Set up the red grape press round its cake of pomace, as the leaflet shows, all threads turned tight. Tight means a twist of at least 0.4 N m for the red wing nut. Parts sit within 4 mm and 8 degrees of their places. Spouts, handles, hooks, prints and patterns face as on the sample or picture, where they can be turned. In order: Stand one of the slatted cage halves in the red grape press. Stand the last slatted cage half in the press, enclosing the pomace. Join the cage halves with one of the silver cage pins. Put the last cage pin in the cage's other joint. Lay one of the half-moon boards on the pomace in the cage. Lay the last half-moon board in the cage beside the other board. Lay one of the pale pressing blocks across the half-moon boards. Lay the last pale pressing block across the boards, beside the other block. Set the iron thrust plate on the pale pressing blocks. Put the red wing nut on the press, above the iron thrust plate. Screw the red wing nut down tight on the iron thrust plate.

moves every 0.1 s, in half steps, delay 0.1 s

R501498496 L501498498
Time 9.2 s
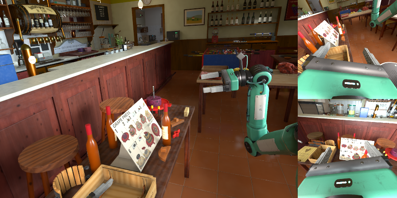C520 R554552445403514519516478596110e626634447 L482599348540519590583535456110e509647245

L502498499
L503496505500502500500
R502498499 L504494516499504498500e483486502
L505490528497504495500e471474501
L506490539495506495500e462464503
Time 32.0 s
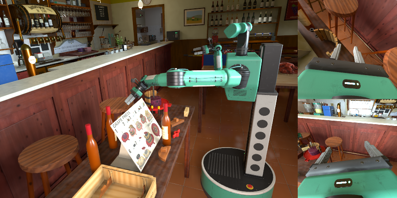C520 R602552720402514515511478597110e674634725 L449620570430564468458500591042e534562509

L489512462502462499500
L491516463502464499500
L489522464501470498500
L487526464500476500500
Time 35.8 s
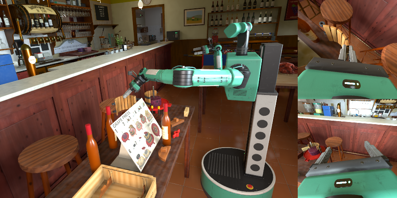C520 R602552720402514515511478597110e674634725 L450602558426566486481500598010e541556490

L547460525499538502500e525486459
L551464528499538502500
L553466528500538500500
R502498499 L555468529500540500500
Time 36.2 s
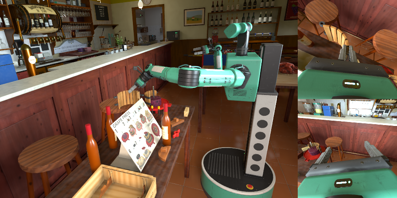C520 R602552720402514515511478597110e674634725 L460594564425565507510500600010e547553480

L555470529500540500500
L556474531500538500500
L556474531500538500500
L557476533499540502500e518492478
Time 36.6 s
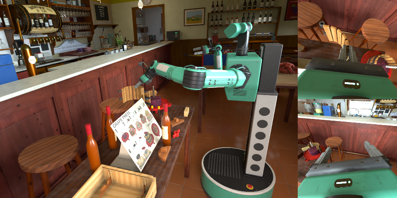C520 R602552720402514515511478597110e674634725 L471589570430566528537500593010e551553472

L559476534499540502500
L559480534500538500500
L560482532500538500500
L559482534500540500500
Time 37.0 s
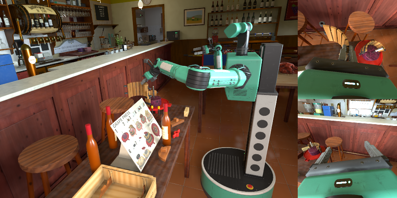C520 R602552720402514515511478597110e674634725 L483585577441566547562500579010e555552468

L561482534499540502500
L561484536499538502500
L561486534500538500500
L561488536500540500500
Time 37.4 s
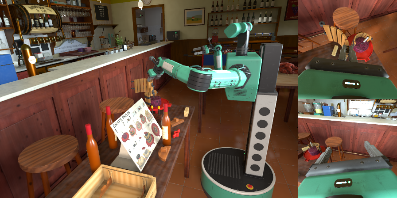C520 R602552720402514515511478597110e674634725 L497582586458566563583500555010e556554466

L561490536502540501500e494500509
L561492536500538500500
L560494538499538502500
L560496540499540502500
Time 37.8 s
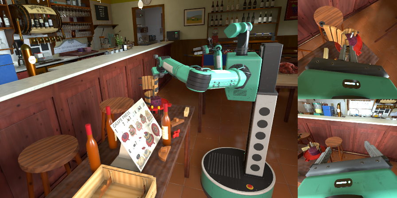C520 R602552720402514515511478597110e674634725 L510580593478566572596500529010e555554467

L558500540500540500500
L556504539502538501500
L553508541502538501500
L549516542500540500500
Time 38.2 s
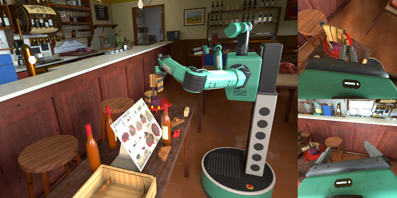C520 R602552720402514515511478597110e674634725 L520581601496566575600500505010e552556471

L543524542499540502500e468516545
L533534542501538502500e470518544
L525540538502538501500
L515548529500538500500
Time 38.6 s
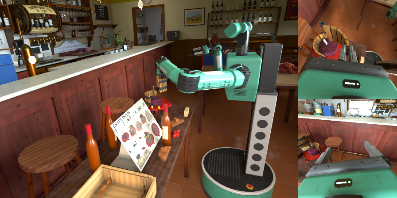C520 R602552720402514515511478597110e674634725 L528588610518566573597500476010e546559479

L507552522499538502500
L500556516501538502500
L495560513502538501500
L487574511500534500500
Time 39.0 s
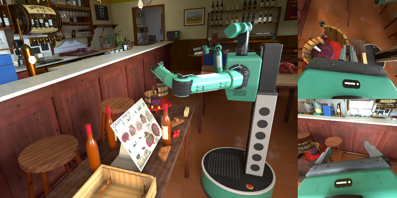C520 R602552720402514515511478597110e674634725 L529599615538566565586500450010e540567490

L481584510499526502500
L482578508499516502500e488538538
L484558504e494524521
L494530500e497512512
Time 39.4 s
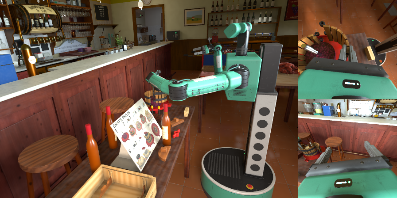C520 R602552720402514515511479597110e674634725 L525616617548566558577500436010e536577499

L499510498e498508506
Le499502502
hold
L501498498
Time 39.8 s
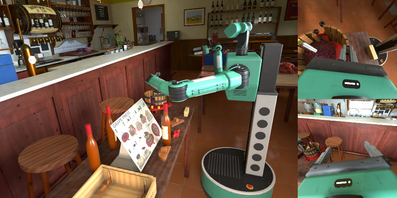C520 R602552720402514515511478597110e674634725 L524618617548566558577500436010e536578500

L501506498
L500516500
L495522503501500498500
L488522505499500498500
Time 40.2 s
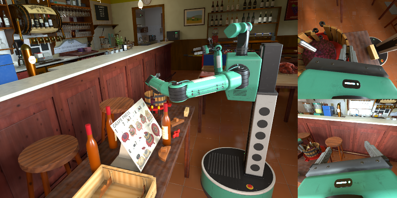C520 R602552720402514515511478597110e674634725 L524621617548566558577500436010e536579500

L482516508
L479508509
L475500508
L478496507
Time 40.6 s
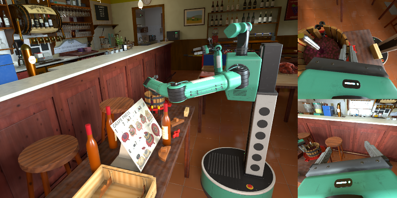C520 R602552720402514515511479597110e674634725 L520624619549566557577499436010e535581504

L483496504
L487498503
hold
L500500500
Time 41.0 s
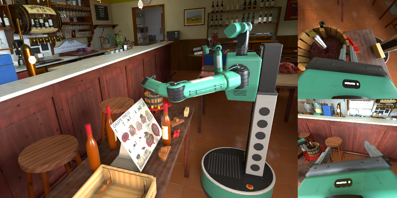C520 R602552720402514515511478597110e674634725 L516625621549566557577499436010e534582508

hold
L502500499500500500520
hold
hold
hold
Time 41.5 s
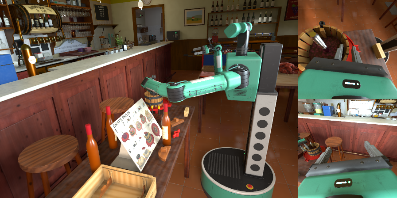C520 R602552720402514515511478597110e674634725 L516625621549566557577499436030e534582508

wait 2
R479504484499496498500 L498472491500496500500
R454510470496492493500 L494448482502492501500
R432516453493486486500 L491446471502480499500e510470455
R419520446492480482500 L491464463503468497516
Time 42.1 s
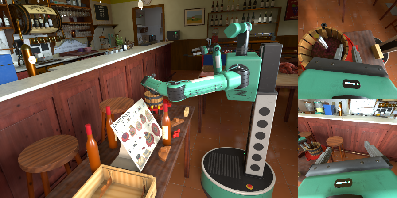C520 R597553718402517512508480598110e673632726 L515620620547566559579499438030e535580505

R412522442491478479500 L491476456504462499500
R412524442491476479500e450458518 L491484454504462499500
R412524440491476477500e436462514 L492488452504460499500
R414524441493476478500e426464508 L492492452504462499500
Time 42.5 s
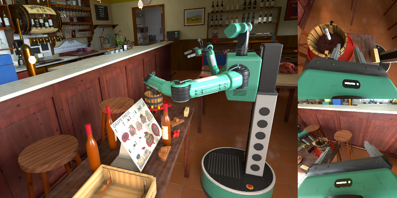C520 R579558707405531496491486599110e666623732 L513614611531564570592499460046e539575490

R415522439493476478500e417468501 L492494450504462499500
R415522437496476476500e407472490 L492494450504462499500
R415522437496476476500e403474483 L490496450504460499500
R417522437498476477500e403480475 L490500450504462499500
